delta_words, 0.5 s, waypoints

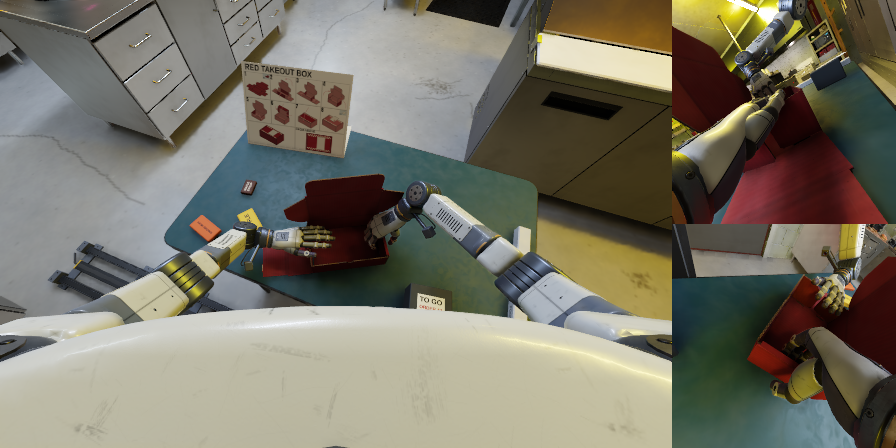R 153 768 336, 8 99 -11, -98 6 -19, 37, tips 15 21 124, 21 73 125, 4 72 125, -13 73 122, -27 75 109. L -82 802 313, 61 78 -10, -79 61 -7, 30, tips 56 -103 74, 27 -142 99, 4 -153 102, -18 -145 97, -40 -123 85. Base. Head 0 62. Camera 1563, 0 88 47, 100 0 0

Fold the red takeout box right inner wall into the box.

R left 36 up 57 away 18 tipaway 7 cw 3 tipright 1 open 1t500500501i501500500m500500500r500499500l500500499 L down 3 near 2 tipnear 1 close 1t499499500i500498497r500500500l500501501 B500500500
